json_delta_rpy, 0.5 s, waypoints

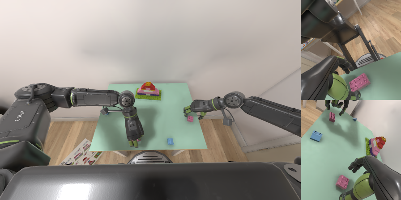R 354 -259 803, 1 -1 -100, 33 94 -1, 65, tips 15 5 127, 24 85 126, 6 85 125, -10 40 66, -21 39 59. L 237 84 805, -1 0 -100, 97 24 -1, 54, tips 15 -12 124, 24 -81 125, 6 -81 125, -10 -40 66, -22 -39 59. Base. Head -1 55. Camera 94 -3 1347, 57 -1 -82, -2 -100 0

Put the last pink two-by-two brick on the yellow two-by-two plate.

{"right": {"position": {"x": -0.5, "y": 0.5, "z": -2.9}, "grip": 0.61, "thumb": {"thumb_x": -0.2, "thumb_y": 7.7, "thumb_z": -1.7}, "index": {"index_x": 0.1, "index_y": 2.6, "index_z": -0.7}, "middle": {"middle_x": 0.0, "middle_y": -0.1, "middle_z": 0.2}, "ring": {"ring_x": -1.0, "ring_y": 0.0, "ring_z": 0.0}, "little": {"little_x": 0.3, "little_y": 0.0, "little_z": 0.6}}, "left": {"position": {"x": -0.2, "y": 0.5, "z": 0.0}, "thumb": {"thumb_x": -0.1, "thumb_y": -0.1, "thumb_z": 0.0}, "index": {"index_x": 0.0, "index_y": -0.8, "index_z": -0.2}, "middle": {"middle_x": 0.0, "middle_y": -0.1, "middle_z": 0.0}, "ring": {"ring_x": 0.0, "ring_y": -1.0, "ring_z": -0.5}, "little": {"little_x": 0.7, "little_y": 0.2, "little_z": -0.8}}, "base": {"forward": -0.5, "left": -0.3, "turn_left": 0.0}, "head": {"pan": -0.1, "tilt": -0.1}}
